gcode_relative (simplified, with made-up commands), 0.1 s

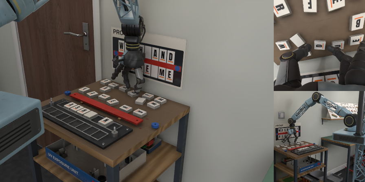R 855 -32 46, 0 -1 -100, 56 83 -1, 50, tips 0 -38 176, 30 124 157, 0 35 178, -30 125 157. Base. Camera -215 -484 524, 85 34 -40, 38 -92 2

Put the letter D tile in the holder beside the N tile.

G91 G1 X0.1 Y0.0 Z-3.1 A0.0 B0.0 C0.0 S46.7
M100 (thumb) 0.0 1.1 0.0
M100 (middle) 0.0 -2.1 0.1
